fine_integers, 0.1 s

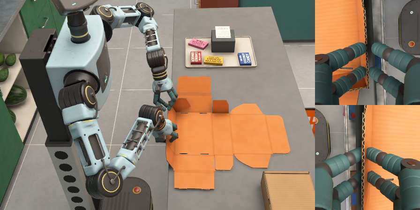R 347 -75 916, 26 34 -90, 96 1 28, 0, tips 18 -9 128, 19 4 127, -19 5 127, -19 -8 128. L 338 77 939, 20 -33 -92, -97 8 -23, 5, tips 18 12 128, 19 -9 127, -19 -9 127, -19 9 127. Base. Camera 405 -1112 2070, -7 73 -68, 100 4 -5
34661,-7463,91621,-20760,-21974,-6793,0,1849,-862,12819,1857,406,12740,-1857,459,12745,-1857,-774,12814,33806,7723,93863,19915,-22531,5937,544,1815,1245,12820,1857,-918,12722,-1857,-865,12720,-1857,865,12716,0,0,0

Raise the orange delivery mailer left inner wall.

34645,-7443,91636,-20750,-21970,-6792,0,1855,993,11747,1857,-2273,10828,-1857,-2468,10592,-1857,2620,10115,34612,6754,91612,20323,-22703,7595,0,1814,641,12660,1857,-22,12363,-1857,70,12373,-1857,-59,12372,-3,5,-2
